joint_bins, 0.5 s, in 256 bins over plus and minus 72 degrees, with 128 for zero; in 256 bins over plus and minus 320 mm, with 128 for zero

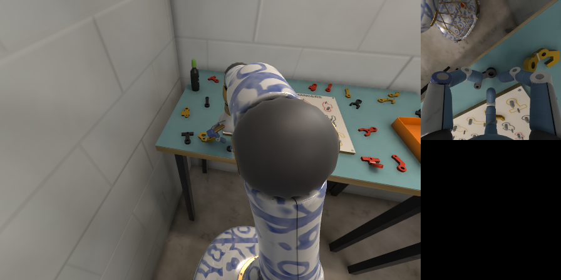R joints -61 16 -58 107 15 65 -13, 450 78 1011, 1 0 -100, 98 19 1, 30, tips 0 -23 133, 20 11 133, -20 12 133. Torso joints 486. Base. Camera 19 151 1509, 67 0 -74, -1 -100 0

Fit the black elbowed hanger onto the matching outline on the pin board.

130 130 129 130 130 125 126 54 128 128 128 128 128 128 128 128 128 128 128 128 128
